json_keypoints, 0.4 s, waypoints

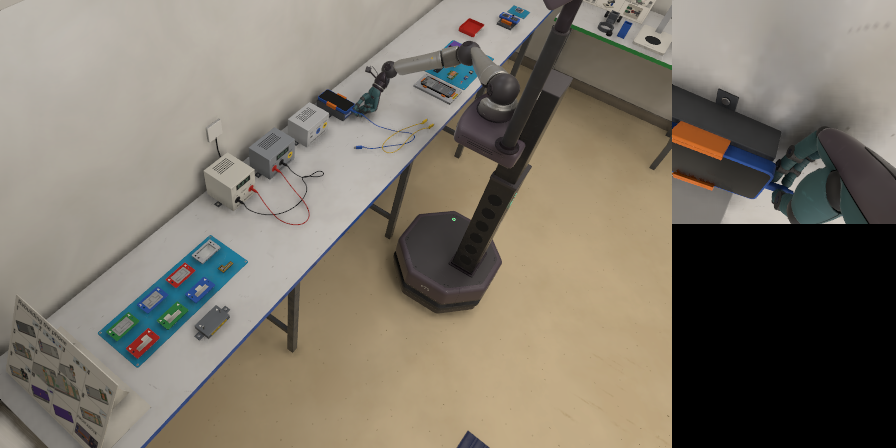R 632 79 47, 22 97 -10, -13 -7 -99, 5, tips 13 36 123, 24 56 126, 6 58 125, -10 43 56, -22 41 51. Base. Camera -261 1720 1612, 30 -53 -79, -82 -57 8
{"arm": {"points": [605.8, -37.2, 59.5, 633.9, 80.1, 60.0, 630.6, 78.2, 34.8], "thumb": [12.6, 36.4, 123.3], "index": [24.2, 55.6, 126.1], "middle": [6.1, 58.0, 125.1], "ring": [-10.4, 42.6, 55.9], "little": [-21.9, 41.4, 51.1]}, "base": [0.0, 0.0, 0.000]}

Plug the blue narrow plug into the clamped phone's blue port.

{"arm": {"points": [604.6, -37.1, 60.1, 634.1, 80.4, 65.5, 629.6, 77.9, 30.5], "thumb": [14.4, 31.9, 124.3], "index": [23.3, 62.6, 125.1], "middle": [5.8, 62.0, 125.2], "ring": [-10.4, 40.2, 62.4], "little": [-21.1, 39.5, 57.7]}, "base": [0.0, 0.1, 0.000]}
